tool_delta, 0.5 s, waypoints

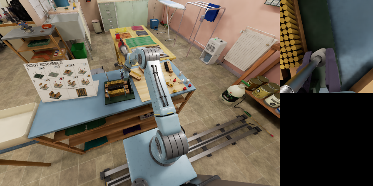R -167 611 682, -53 84 -14, -25 0 97, 21. Base. Head -19 52. Camera 665, 0 78 62, 100 0 0

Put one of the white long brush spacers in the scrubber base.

R499500502500500499515 B500501500
